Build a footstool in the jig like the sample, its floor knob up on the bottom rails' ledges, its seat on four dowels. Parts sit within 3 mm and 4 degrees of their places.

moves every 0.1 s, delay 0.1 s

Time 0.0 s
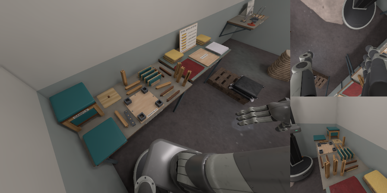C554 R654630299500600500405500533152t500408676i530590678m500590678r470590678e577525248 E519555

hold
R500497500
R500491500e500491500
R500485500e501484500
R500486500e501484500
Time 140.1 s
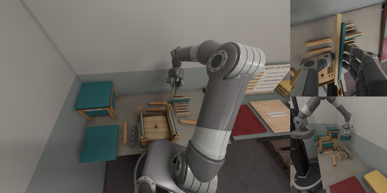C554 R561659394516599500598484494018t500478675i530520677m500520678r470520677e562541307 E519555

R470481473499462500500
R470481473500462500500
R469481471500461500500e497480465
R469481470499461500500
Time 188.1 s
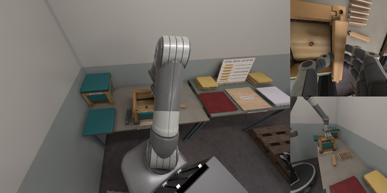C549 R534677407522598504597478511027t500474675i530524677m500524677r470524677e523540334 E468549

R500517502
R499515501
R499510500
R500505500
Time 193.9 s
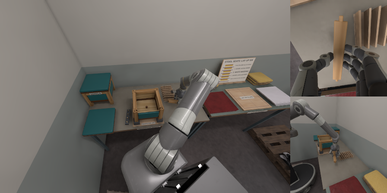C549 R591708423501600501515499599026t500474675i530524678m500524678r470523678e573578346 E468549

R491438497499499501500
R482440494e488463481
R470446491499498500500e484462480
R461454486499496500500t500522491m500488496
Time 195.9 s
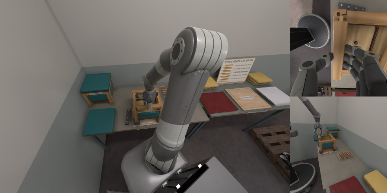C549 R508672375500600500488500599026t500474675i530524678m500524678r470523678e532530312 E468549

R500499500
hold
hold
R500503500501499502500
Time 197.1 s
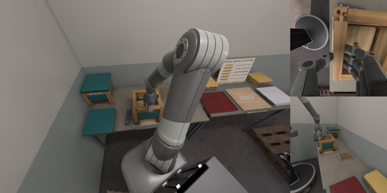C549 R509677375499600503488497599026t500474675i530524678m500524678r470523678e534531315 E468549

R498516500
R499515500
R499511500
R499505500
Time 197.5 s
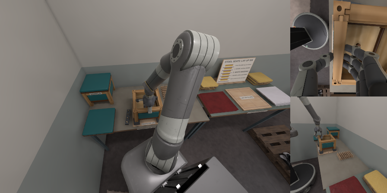C549 R508683375500600502488498599026t500474675i530524678m500524678r470523678e534534321 E468549

R500501500
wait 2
Rt500511496i500494498m500494498r500493498
Rt500501500i500499500m500499500r500499500
R500500500t500499500i500502500m500502500r500502500
Rt500498500i500503500m500503500r500503500
R500500500t500497500i500504500m500504500r500504500
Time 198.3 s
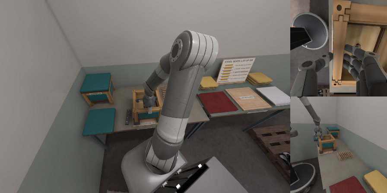C549 R508683375500600503488497599031t500471676i530526678m500526678r470526678e534534321 E468549

R500499500t500495500i500505500m500505500r500506500
R500494500t500495500
R500489500t500497500m500503500
R500486500
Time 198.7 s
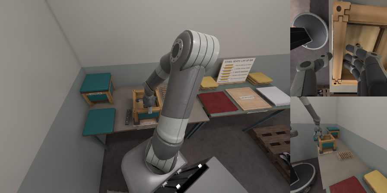C549 R508681375500600503488497599040t500467676i530530678m500530678r470531678e533533319 E468549

R500486500
R500491500
hold
hold
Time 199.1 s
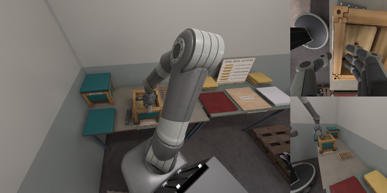C549 R508677375500600503488497599041t500467676i530531678m500531678r470531678e533531316 E468549

R500500500500500499500i500501500m500501500r500501500
R500500500t500491504i500515504m500509503r500514503
Rt500472506i500543503m500528505r500545502
Rt500453504i500567494m500544503r500566494
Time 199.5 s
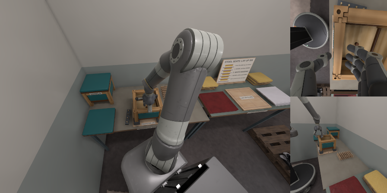C549 R508677375501600503488497599058t500459679i530546682m500541681r470546682e532531316 E469549

Rt500449497i500569482m500545498r500569483
Rt500464495i500548481m500535495r500547481
hold
Rt500491497i500513491r500515488
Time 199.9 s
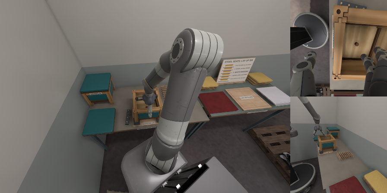C549 R508677375501600503488497599152t500412678i530615665m500588679r470614665e532531316 E468549

Rt500495498i500510492r500510492
R499500500t500501499m500496500
R492499499500498500500t500510499m500488500
R484498499500495500500r500501499
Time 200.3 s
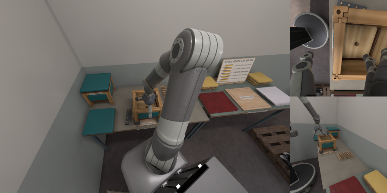C549 R507677375501600503486497599149t500412677i530624657m500585679r470624657e532531316 E468549

R473497498500491500500t500510499m500490499
R463496498501488501500t500508499m500490499
R452495497501485501500t500507499m500490499e491502507
R444495496501482501500t500507500m500489500
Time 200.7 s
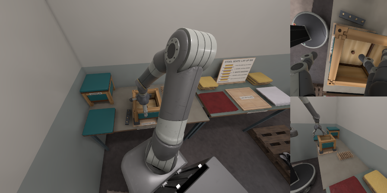C549 R491675374499600504469496595124t500424676i530624657m500570678r470624657e528531318 E468549

R441498496501481501500t500507500m500488500
R441503496501481501500t500507500m500487500
R445515496500482501500t500508500m500488500
R451528497500485501500t500508500m500488500
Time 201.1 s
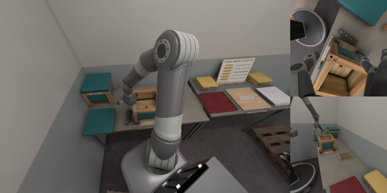C549 R463679372497600504441495581099t500432676i530625657m500555678r470625657e520536328 E468549

R464542498501489501500t500509500m500488497
R477552499501493501500t500509500m500488492e474530538
R489558499501496501500t500510500m500488487e475533535
R497560500t500510500m500488485
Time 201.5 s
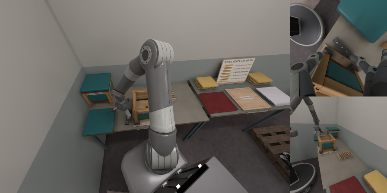C549 R454702372497600504433495574073t500442676i530625657m500538668r470625657e508549344 E468549

R501559500t500510500m500489490
R501555500t500509498m500490495
R502544500t500511490m500491498
R502530501t500512486m500494499
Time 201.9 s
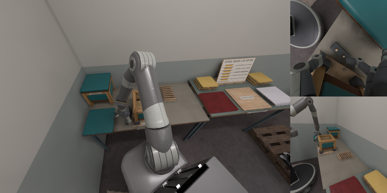C549 R454722371497600504433495574052t500452674i530625657m500528660r470625657e495563353 E468549

R502515500t500512484m500495500
Rt500511489m500495500
Rt500509494
Rt500507499
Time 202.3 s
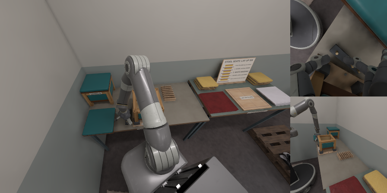C549 R454726372496600505433494574030t500468657i530625657m500521660r470625657e492566354 E468549

Rt500505500
Rt500505501
Rt500506500
hold
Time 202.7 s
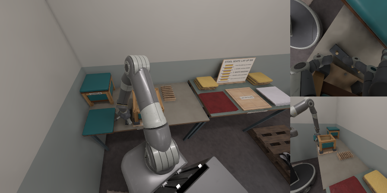C549 R454726372496600505433494574024t500474658i530625657m500521660r470625657e491566354 E468549

R501502500t500501500m500498500
R501510500t500502499i500497503m500494498r500497503
R501516499t500499500i500501500m500499500r500500501
R501518500t500502500m500502500
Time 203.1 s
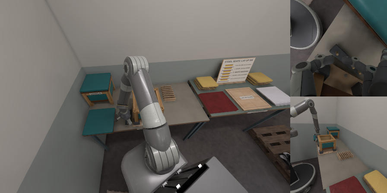C549 R455730371496600504434494574019t500475657i530624658m500517659r470624658e489568355 E468549

R500517500i500501499r500501499
R501514500
R500510500r500502498
Rr500504497
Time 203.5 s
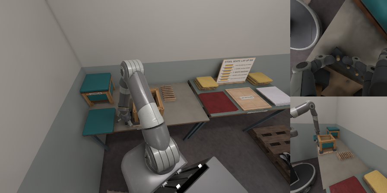C549 R455737371496600504433494574020t500477657i530623658m500521660r470622659e484573356 E468549

hold
Ri500502498r500502498
Rt500500501
Rt500504501m500495501
Ri500502498m500495500
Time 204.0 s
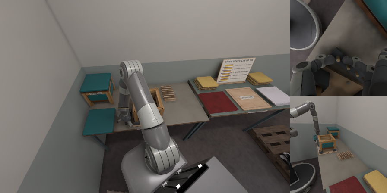C549 R455736371496600504433494574019t500478658i530623659m500520660r470625657e484573356 E468549

Rt500504500i500502498m500495500
Rt500504500m500495500
Rm500495500
Rt500503500m500495500
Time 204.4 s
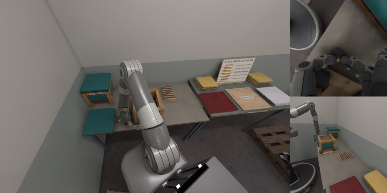C549 R455736371496600505433494574010t500482658i530622659m500515660r470625657e484573356 E468549

Rt500499500m500498499
Rt500506496i500500499m500488493r500496504
Rt500512492i500497503m500479485r500493506
Rt500517489i500493505m500474481r500493506
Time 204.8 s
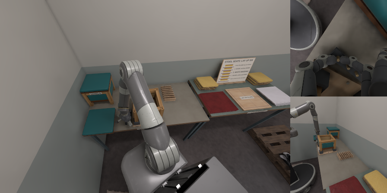C549 R455737371496600505434494574004t500483657i530619662m500511659r470622660e484573356 E468549

Rt500516491i500493506m500476483r500492506
Rt500517491i500492506m500475483r500492506
Ri500492505r500492506
Ri500493505m500474483r500492505
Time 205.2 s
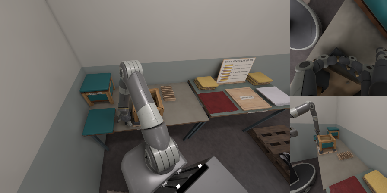C549 R455737372496600505434494574003t500484656i530612667m500511659r470614666e484573356 E468549

Ri500495503r500492505
Ri500494503r500492505
Ri500497501r500492505
R500497500i500496502
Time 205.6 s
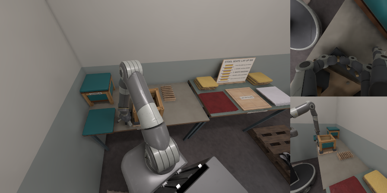C549 R455737372496600505434494574003t500485657i530604672m500511659r470604672e484573356 E468549

R500488500t500516490i500495503r500497502
R500477500e522484499
R500463499e532475496
R501451500r500501499e536467489
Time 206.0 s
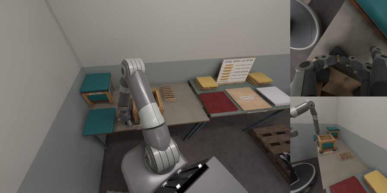C549 R455727371496600505434494575003t500485657i530598675m500511659r470600675e492566354 E469549

R501443500
R502439499
R506437499499499500500i500500499r500498500
R512438499
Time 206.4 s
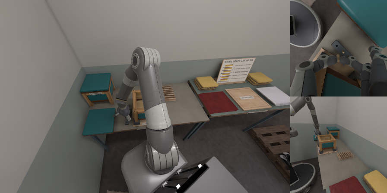C549 R455703371496600506433493574003t500485657i530598676m500511659r470601674e508548343 E468549

R521442500499499500500i500499500r500496501
R529447499499498500500i500497501r500496502
R539456498499497499500e529473457
R542469499499497499500e515477458
